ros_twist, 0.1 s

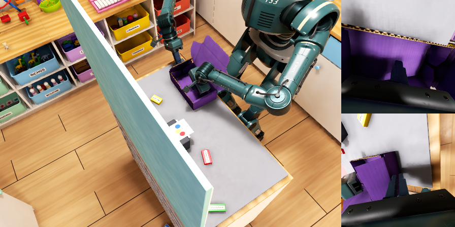R 414 -142 866, 2 53 -85, -4 -85 -53, 6. L 415 -8 825, -2 -40 -92, -6 -92 40, 0. Base. Camera 870 643 1859, -23 -48 -85, -85 52 -6

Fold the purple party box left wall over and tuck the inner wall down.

right_twist: {linear: {x: 0.001, y: 0.022, z: 0.035}, angular: {x: 0.11, y: 0.00, z: 0.01}}
right_gripper: {position: 0.041}
left_twist: {linear: {x: 0.000, y: 0.000, z: 0.000}, angular: {x: 0.00, y: 0.00, z: 0.00}}
left_gripper: {position: 0.000}
cmd_vel: {linear: {x: 0.000, y: 0.000}, angular: {z: 0.00}}
